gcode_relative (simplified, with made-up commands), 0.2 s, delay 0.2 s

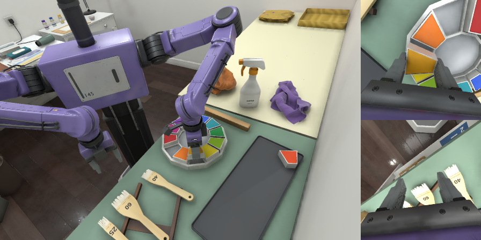R 381 -45 983, 0 0 -100, -22 97 0, 67. L 411 265 944, 0 0 -100, -97 25 0, 58. Base. Camera 852 141 1534, -71 14 -69, 30 94 -12

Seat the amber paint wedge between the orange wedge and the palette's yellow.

T1 G91 G1 X0.0 Y0.0 Z0.0 A0.0 B0.0 C0.0 S67.5
T2 G91 G1 X0.5 Y0.3 Z-12.8 A0.0 B0.0 C0.0 S52.0
